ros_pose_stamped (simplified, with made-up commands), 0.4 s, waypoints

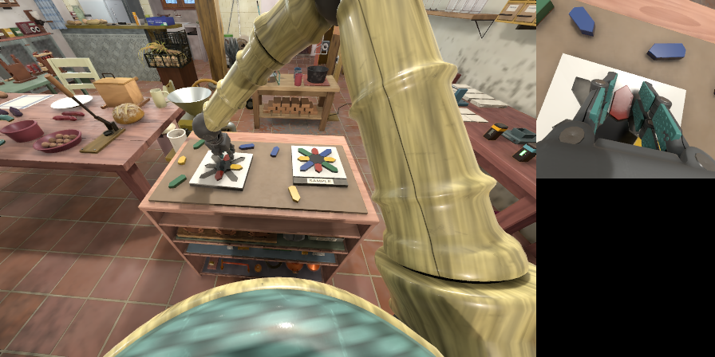R 802 72 63, 51 -14 -85, -27 -96 0, 36. Head -9 45. Camera 131 -12 553, 70 -11 -71, -15 -99 0
pose: {position: {x: 0.8016, y: 0.0724, z: 0.0629}, orientation: {x: 0.952, y: -0.134, z: 0.272, w: 0.037}}
gripper: {position: 0.0361}
head: {pan: -0.152, tilt: 0.788}

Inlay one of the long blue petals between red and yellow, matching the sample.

pose: {position: {x: 0.8059, y: 0.0460, z: 0.0898}, orientation: {x: 0.952, y: -0.145, z: 0.268, w: 0.041}}
gripper: {position: 0.0461}
